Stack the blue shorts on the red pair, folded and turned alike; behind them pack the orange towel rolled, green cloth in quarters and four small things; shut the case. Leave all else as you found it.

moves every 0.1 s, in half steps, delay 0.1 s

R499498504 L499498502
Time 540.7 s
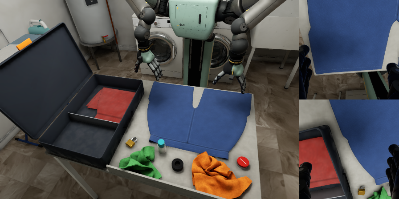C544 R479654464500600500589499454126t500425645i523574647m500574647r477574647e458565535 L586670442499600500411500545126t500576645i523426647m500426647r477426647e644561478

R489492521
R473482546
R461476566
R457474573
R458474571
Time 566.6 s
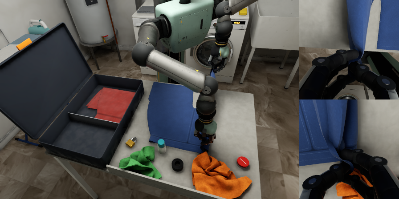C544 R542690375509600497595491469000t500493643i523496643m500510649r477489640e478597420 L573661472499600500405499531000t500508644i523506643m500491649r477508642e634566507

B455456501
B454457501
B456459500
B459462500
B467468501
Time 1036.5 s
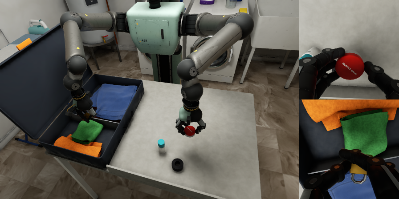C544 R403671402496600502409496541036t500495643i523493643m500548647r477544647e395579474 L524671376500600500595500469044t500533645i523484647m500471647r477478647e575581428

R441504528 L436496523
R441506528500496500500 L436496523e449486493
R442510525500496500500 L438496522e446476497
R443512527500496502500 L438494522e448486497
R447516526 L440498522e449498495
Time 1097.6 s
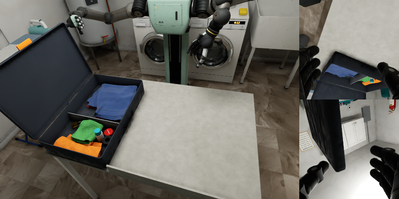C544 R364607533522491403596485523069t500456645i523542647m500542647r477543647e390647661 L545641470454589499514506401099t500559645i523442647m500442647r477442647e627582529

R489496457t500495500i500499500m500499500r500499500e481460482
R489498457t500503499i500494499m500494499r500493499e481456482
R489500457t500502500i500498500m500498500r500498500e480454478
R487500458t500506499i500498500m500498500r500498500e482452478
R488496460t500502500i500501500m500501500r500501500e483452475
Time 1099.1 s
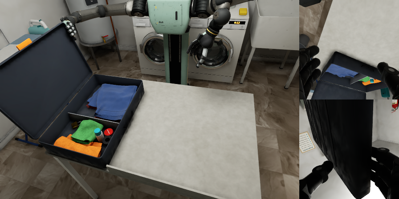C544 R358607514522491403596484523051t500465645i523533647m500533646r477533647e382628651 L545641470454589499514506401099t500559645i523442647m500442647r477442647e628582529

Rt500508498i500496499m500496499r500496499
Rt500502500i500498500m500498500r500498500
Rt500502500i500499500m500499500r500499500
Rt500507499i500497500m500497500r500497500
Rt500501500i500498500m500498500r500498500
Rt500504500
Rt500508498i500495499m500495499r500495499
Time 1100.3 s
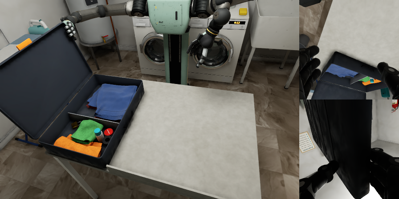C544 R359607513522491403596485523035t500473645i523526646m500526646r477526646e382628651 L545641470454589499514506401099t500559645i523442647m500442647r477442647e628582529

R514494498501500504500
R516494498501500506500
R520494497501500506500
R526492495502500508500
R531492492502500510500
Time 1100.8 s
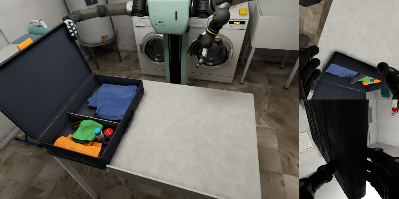C544 R362606512522493403597489523037t500471645i523526646m500526646r477526646e382627652 L544641470454589499514506401099t500559645i523442647m500442647r477442647e627582529

R535492491503500512500
R541492490503498514500
R544492487506498515500
R548494486506500517500t500501499
R550496485506500517500
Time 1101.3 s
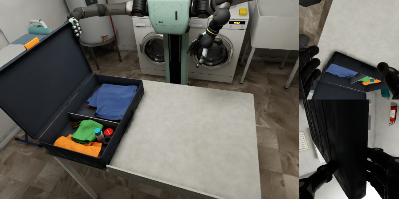C544 R371605509523500403597499523037t500471645i523526646m500526646r477526646e382625651 L545641470454589499514506401099t500559645i523442647m500442647r477442647e627582529

R556496486507500519500t500502499
R556500486505500519500
R558502485505500521500t500502500
R558504483507500521500
R556506484507500519500
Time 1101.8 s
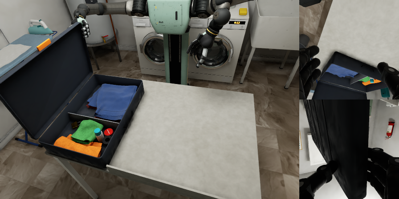C544 R386605505521509403596516523037t500472645i523526646m500526646r477526646e381622648 L545641470454589499514506401099t500559645i523442647m500442647r477442647e627582529

R556508486507498519500
R554510486507500519500
R556512484507500521500
R554514484505500521500
R554516486505500519500
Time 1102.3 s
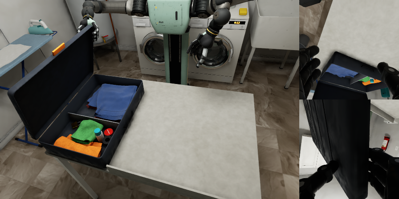C544 R400609500519520404592532524036t500472645i523526646m500526646r477526646e379616643 L545641470454589499514506401099t500559645i523442647m500442647r477442647e628582529

R550520487507500519500
R550522487507500519500
R550524487507500521500t500499500
R548524488507500521500
R546526488507500519500
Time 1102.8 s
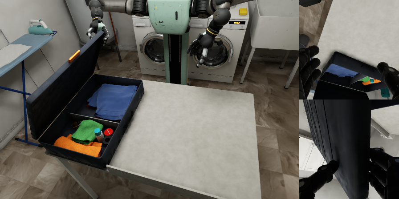C544 R413615495514529405584547527036t500472645i523526646m500526646r477526646e379610635 L545641470454589499514506401099t500559645i523442647m500442647r477442647e628582529

R543526489504500517500e503466464
R539526490504500517500
R533522492506500515500
R529522493505500513500
R523518494503500512500
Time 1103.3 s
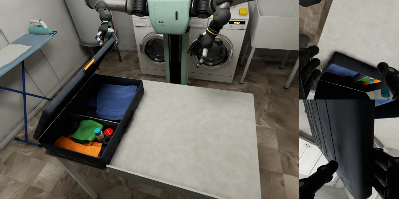C544 R424623492509535407576558530036t500472645i523526646m500526646r477526646e379602626 L545641470454589499514506401099t500559645i523442647m500442647r477442647e628582529

R514510498
L500498502
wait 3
Ri500501500
hold
R499498502
Rm500501501r500500501
hold
hold
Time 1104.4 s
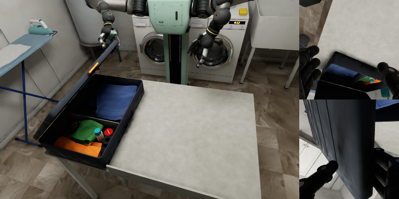C544 R426625491508537407574560530038t500472645i523527646m500527647r477527647e380600622 L545641470454589499514506401099t500559645i523442647m500442647r477442647e628582529

R508508500503500505500m500499500r500499500
R518516497504500509500
R528524495503498514500
R531530494504500515500r500499499
R531534494506500517500
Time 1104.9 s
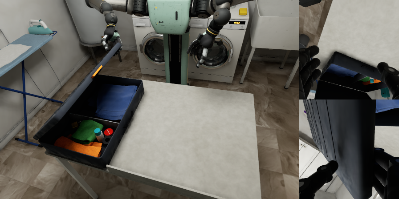C544 R430629490505540408569565532038t500472645i523527646m500527647r477527647e380597618 L545641470454589499514506401099t500559645i523442647m500442647r477442647e627582529

R531534492506500517500
R529536493504500517500e519472447
R530540494504500517500
R528540495506500517500
R527540493506500517500
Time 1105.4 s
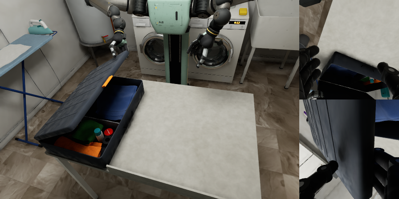C544 R438640487498545410558573535038t500472645i523527646m500527647r477527646e385591605 L545641470454589499514506401099t500559645i523442647m500442647r477442647e628582529

R525540494507500519500
R522542496507500519500m500499499
R520540497504500517500e531484444
R518540497504500515500
R516538498506500515500
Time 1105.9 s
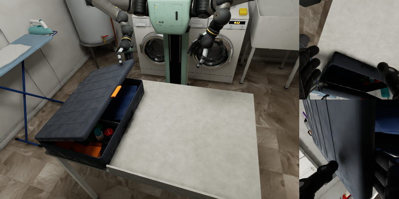C544 R444651485491549413545580540037t500472645i523527646m500527646r477527646e392586590 L545641470454589499514506401099t500559645i523442647m500442647r477442647e628582529

R515540500506500515500m500499500
R513536501503500514500
R513534501503500514500
R511532503505500513500
R509528504505500511500e531498461
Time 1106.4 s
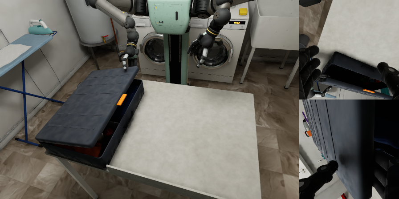C544 R448662484484551415534583543037t500472645i523527646m500526646r477527646e400586577 L545641470454589499514506401099t500559645i523442647m500442647r477442647e628582529

R507524502502500510500r500499500
R507522502502500510500
R505518503
R503514503501500506500
R501506504501500504500r500499500
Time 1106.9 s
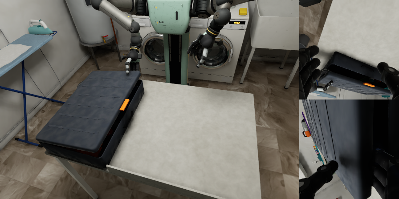C544 R450669484480552417528585546037t500472645i523527646m500526646r477527646e406586569 L545641470454589499514506401099t500559645i523442647m500442647r477442647e628582529

hold
Rr500499500
Rr500499500
Rr500499500
R501502504500500502500i500499500m500499500
R504508507501500504500m500499501r500498501
R504510509503500505500
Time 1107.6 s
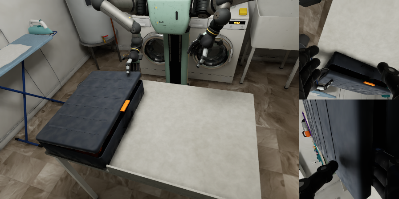C544 R450670485479551417526585546037t500472645i523527646m500526646r477527647e408586567 L545641470454589499514506401099t500559645i523442647m500442647r477442647e628582529

R505510511503500505500
R505508513501500504500r500499500
R504508515501500504500
R504506515501500504500m500500499r500500499
R503504514501500504500
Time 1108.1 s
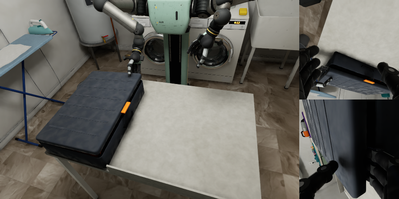C544 R451673487477552418522585547037t500472645i523527646m500526647r477526648e411587563 L545641470454589499514506401099t500559645i523442647m500442647r477442647e628582529

R503502512501500504500i500499500
R503502512
R503502512502500501500r500500499
R503502512502500501500r500500499
R503500512500500502500
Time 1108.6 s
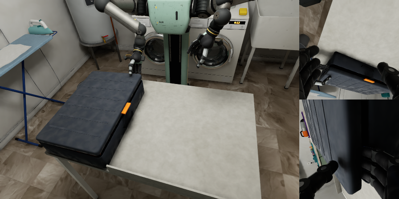C544 R452675489476552418520585549037t500472645i523527647m500527647r477526646e414587561 L545641470454589499514506401099t500559645i523442647m500442647r477442647e628582529

R503500512
R502502510500500502500i500498500
R502502510e516496492
R502502510500502502500e516498490
R502500510e511498493
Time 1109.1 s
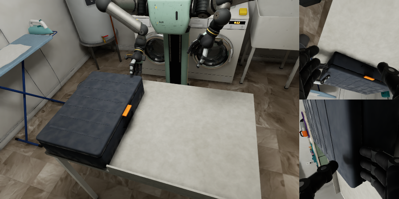C544 R453675491475552419519585549037t500472645i523526647m500527647r477527646e416587559 L545641470454589499514506401099t500559645i523442647m500442647r477442647e628582529

R503502512500500502500i500500499r500500501
R501500512i500501500
R502500514
R503498514
R502498510
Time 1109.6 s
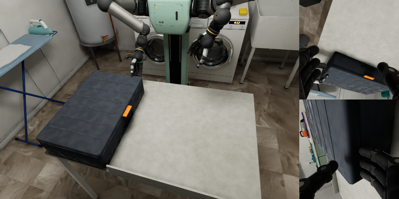C544 R454676494474552419518585549037t500472645i523526647m500527646r477527647e419586558 L545641470454589499514506401099t500559645i523442647m500442647r477442647e628582529

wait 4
R499500504
hold
hold
hold
R497478519506500499500t500496500i500504500m500504500r500504500
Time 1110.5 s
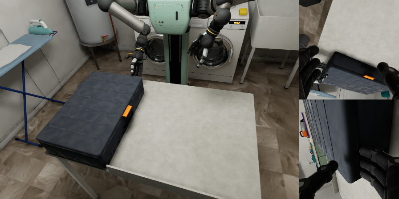C544 R454676495474552419518585549037t500472645i523526647m500527646r477527647e420586557 L545641470454589499514506401099t500559645i523442647m500442647r477442647e628582529

R494456534509500496500t500493500i500507500m500507500r500507500
R490446540511500495500t500490500i500510500m500510500r500510500
R485446539514500497500t500488500i500511500m500511500r500511500
R482450536514500497500t500487500i500512500m500512500r500512500
R480450536513500495500t500487500i500512500m500512500r500512500
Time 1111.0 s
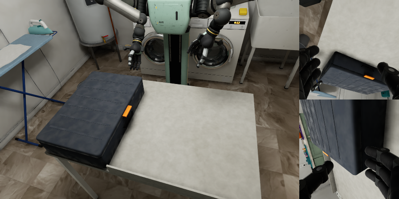C544 R451665503476561424520580557058t500462645i523537647m500537647r477537647e413578568 L545641470454589499514506401099t500559645i523442647m500442647r477442647e628582529

R476452535513500495500t500487500i500512500m500512500r500512500
R474452536513500495500t500487500i500512500m500512500r500512500e463480574
R472454534513502495500t500487500i500512500m500512500r500512500e465486571
R470454535514500497500t500491500e463496572
R467458533512500497500
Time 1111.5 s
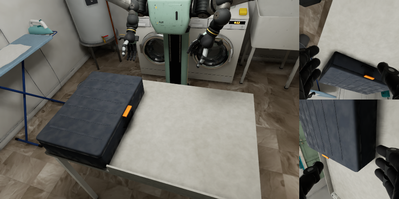C544 R445652512479571432524571566094t500444645i523555647m500555647r477555647e401572588 L545641470454589499514506401099t500559645i523442647m500442647r477442647e628582529

R466460529512500497500
R478476520
R492490508
hold
hold
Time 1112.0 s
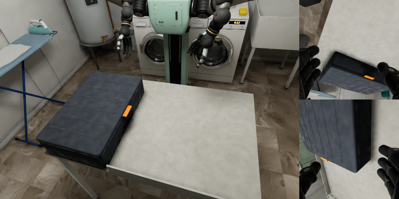C544 R439646517480575437525566571099t500441645i523558647m500558647r477558647e395573601 L545641470454589499514506401099t500559645i523442647m500442647r477442647e628582529

hold
hold
hold
hold
hold
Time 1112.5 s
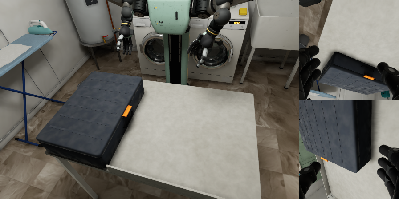C544 R439646517480575437525566571099t500441645i523558647m500558647r477558647e395573601 L545641470454589499514506401099t500559645i523442647m500442647r477442647e628582529

hold
hold
hold
hold
hold
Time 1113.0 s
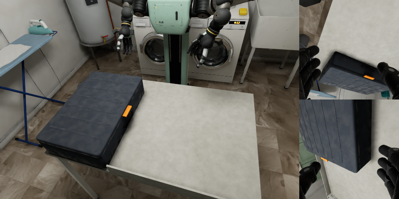C544 R439646517480575437525566571099t500441645i523558647m500558647r477558647e395573601 L545641470454589499514506401099t500559645i523442647m500442647r477442647e628582529

done
